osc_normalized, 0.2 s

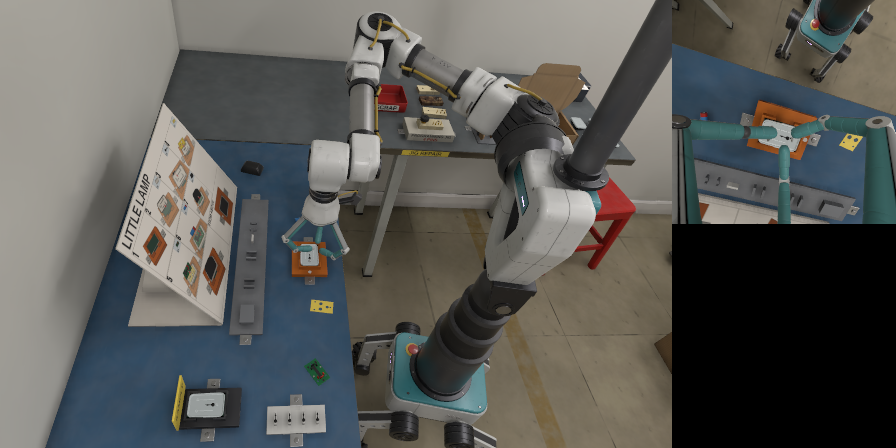R 442 -16 29, 0 0 -100, 0 100 0, 21, tips 0 -17 167, 15 9 167, -14 9 167. Base. Camera 393 627 864, 1 -67 -74, -98 -15 12

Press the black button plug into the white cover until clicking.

[0.040, 0.040, -0.038, 0.001, 0.001, 0.199, 0.84, 0.000, 0.024, 0.000, -0.017, -0.009, 0.000, 0.015, -0.015, 0.002, 0.000, 0.000, 0.000]
